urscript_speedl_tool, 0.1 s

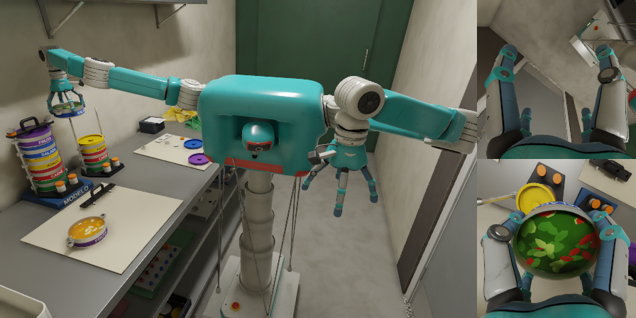R -725 365 1133, 0 100 0, -68 0 -74, 108, tips 0 -61 124, 61 0 124, 0 60 124, -60 0 124. L 224 356 506, 0 100 0, -95 0 32, 126, tips 0 73 123, 73 0 123, 0 -73 123, -73 0 123. Base. Camera 696, 0 47 88, 100 0 0

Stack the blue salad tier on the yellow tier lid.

speedl(in_tool([-0.007, -0.020, 0.002, 0.01, 0.00, 0.09]), a=5) # right
rq_move(66) # right
set_thumb([0.000, 0.000, 0.000]) # right
set_index([-0.011, 0.000, 0.001]) # right
set_middle([0.000, 0.000, 0.000]) # right
set_ring([0.000, 0.000, 0.000]) # right
speedl(in_tool([0.000, 0.000, 0.000, 0.00, 0.00, 0.00]), a=5) # left
rq_move(0) # left
set_thumb([0.000, 0.000, 0.000]) # left
set_index([0.000, 0.000, 0.000]) # left
set_middle([0.000, 0.000, 0.000]) # left
set_ring([0.000, 0.000, 0.000]) # left
set_base([0.000, 0.000, 0.00])
